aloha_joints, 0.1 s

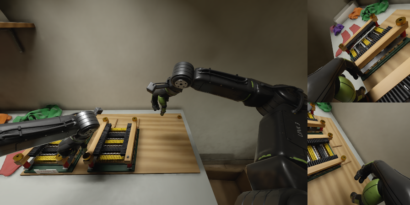R joints 110 69 -92 118 76 -77 51, 468 -284 262, -1 0 -100, 100 0 -1, 30, tips 15 24 124, 24 69 125, 6 69 125, -10 40 66, -21 39 59. L joints 104 10 -115 86 76 -92 130, 537 78 124, 0 0 -100, -59 -81 0, 27, tips 15 -32 122, 24 -73 125, 6 -73 125, -10 -40 66, -22 -39 59. Torso joints 445. Base. Camera 101 -44 585, 73 -42 -54, -50 -87 0
[1.810, 0.168, -2.010, 1.499, 1.329, -1.600, 2.263, 0.28, 0.015, -0.032, 0.122, 0.024, -0.073, 0.125, 0.006, -0.073, 0.125, -0.010, -0.040, 0.066, -0.022, -0.039, 0.059, 1.919, 1.204, -1.610, 2.065, 1.325, -1.349, 0.891, 0.31, 0.015, 0.024, 0.124, 0.024, 0.069, 0.125, 0.006, 0.069, 0.125, -0.010, 0.040, 0.066, -0.021, 0.039, 0.059, 0.445, 0.000, 0.000, 0.000]

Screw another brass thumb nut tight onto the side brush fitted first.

[1.800, 0.127, -1.994, 1.489, 1.360, -1.645, 2.334, 0.36, 0.022, -0.023, 0.124, 0.024, -0.074, 0.125, 0.006, -0.073, 0.125, -0.010, -0.040, 0.066, -0.021, -0.040, 0.059, 1.922, 1.208, -1.608, 2.072, 1.326, -1.352, 0.893, 0.31, 0.015, 0.025, 0.124, 0.024, 0.069, 0.125, 0.006, 0.069, 0.125, -0.010, 0.040, 0.066, -0.021, 0.039, 0.059, 0.445, 0.000, 0.000, -0.001]
